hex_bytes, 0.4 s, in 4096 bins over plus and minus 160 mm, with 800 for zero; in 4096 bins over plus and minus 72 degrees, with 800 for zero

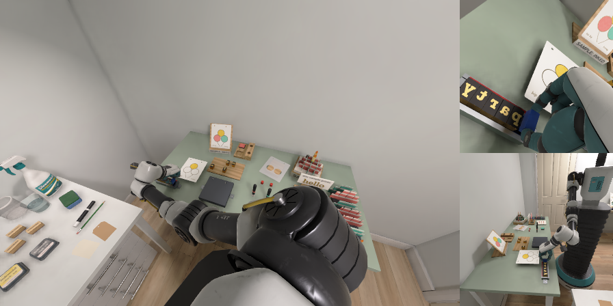R -306 676 489, 0 100 -1, 33 1 94, 13, tips 15 28 124, 16 65 125, 7 45 63, -10 42 56, -22 42 51. Base. Head -51 44. Camera 1531, 0 70 72, 100 0 0

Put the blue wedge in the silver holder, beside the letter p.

8038058388037FD800FFF800800800800800800800800800800800800800800800800800800800800
